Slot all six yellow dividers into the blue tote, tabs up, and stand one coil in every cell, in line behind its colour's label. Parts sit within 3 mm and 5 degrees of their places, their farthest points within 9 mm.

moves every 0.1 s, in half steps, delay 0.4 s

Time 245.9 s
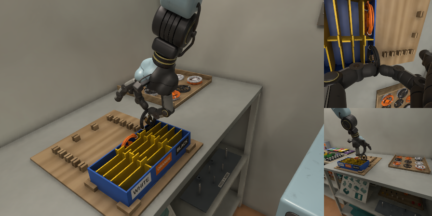C529 R479590400469592523426461555005t500484659i530594676m500512660r470594676e531427333

R500518500
R502508501
hold
hold
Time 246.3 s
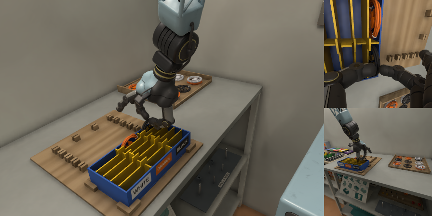C529 R479598400469592523426461554005t500484659i530594676m500512660r470594676e522433333

hold
Rt500505496m500495498
Rt500501500m500499500
Rt500499500m500501500
hold
Rt500498500m500501500
Rt500498500m500502500
Rt500498500i500502499m500503500r500502499
Rm500502500
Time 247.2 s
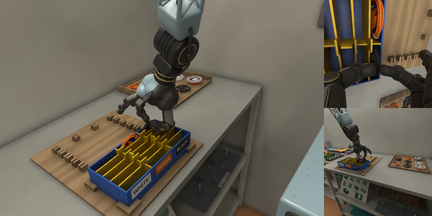C529 R479599400468592523426461555006t500484659i530594676m500513660r470594676e520434332

R500498500i500514492r500513493
R501492498t500500499i500517491r500520489
R503484499500502500500i500517490
R504472501498506499500i500515490r500517489
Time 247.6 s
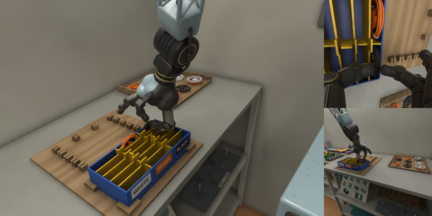C529 R479600400468592523426461555010t500482659i530595676m500515660r470595675e520434332

R505468503498510499500t500499499i500513490m500502500r500511491
R506474512497516498500t500499500i500510492r500508493e534480511
R504486515497520498500i500506495r500503497e506496495
R502492518497524498500r500505496e486506478
